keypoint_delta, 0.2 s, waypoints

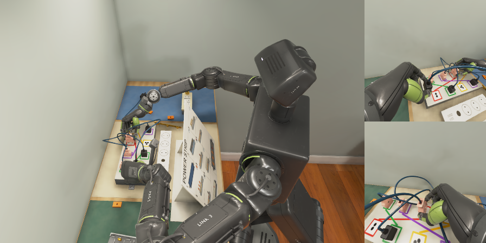R -240 886 806, -2 72 -70, -100 4 7, 17, tips 15 25 125, 16 68 126, 7 46 63, -10 43 55, -22 42 50. L -170 799 586, 2 74 67, 100 0 -4, 10, tips 15 -30 124, 15 -65 125, 7 -45 63, -10 -43 56, -22 -42 51. Base. Camera 1768, 0 70 72, 100 -1 0

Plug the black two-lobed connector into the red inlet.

R498489487490524529519523527t501515497i501486497m500500500r500500500l501500501 L500500500490500500510500499t506462482i508539479r500500500l501501500
